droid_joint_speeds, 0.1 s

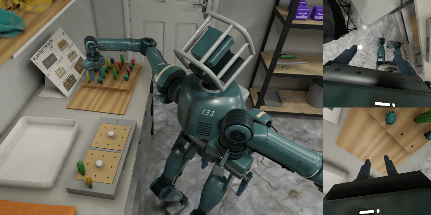R joints 83 120 -75 91 -86 99 -118, 162 -663 159, 0 0 -100, -100 1 0, 40. L joints 138 59 -95 111 -52 114 -120, 320 260 352, 0 0 -100, 0 -100 0, 110. Torso joints 362. Base. Camera 727 416 960, -54 -53 -66, -71 70 2

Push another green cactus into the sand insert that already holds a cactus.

[0.12, -0.02, -0.13, -0.80, -0.18, 0.03, -0.65, 0.64, -0.02, 0.02, -0.01, 0.04, -0.01, -0.03, 0.01, 0.00, 0.014, 0.000, 0.000, 0.00]
